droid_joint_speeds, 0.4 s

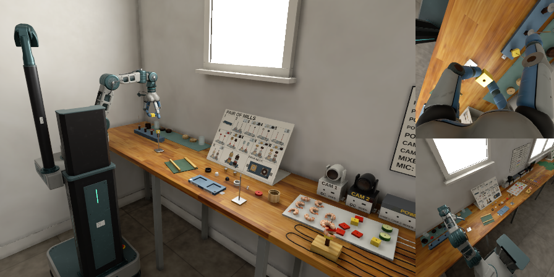R joints 82 9 14 80 0 85 8, 70 -553 1099, 0 0 -100, -17 -98 0, 24, tips 0 -23 157, 109 0 150, 0 20 157, -107 0 150. Torso joints 589. Base. Camera -1518 436 1558, 68 -66 -33, -69 -72 2

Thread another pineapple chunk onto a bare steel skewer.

[0.00, 0.00, 0.00, 0.00, 0.00, 0.00, 0.00, 0.94, 0.000, 0.000, 0.000, 0.000, 0.000, 0.000, 0.000, 0.000, 0.000, 0.000, 0.000, 0.000, 0.000, 0.179, -0.001, -0.023]
